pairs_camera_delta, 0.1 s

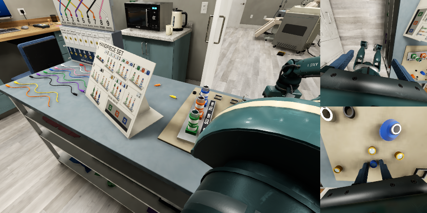R 490 27 658, 1 78 62, -97 -14 19, 32. L -241 -37 135, 0 79 62, 68 -45 58, 110. Base. Head -47 38. Camera 455, 0 -79 -62

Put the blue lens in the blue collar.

R: position x=+0 y=+0 z=+0 grip=-17 | base forward=+0 left=+0 turn_left=+0.0
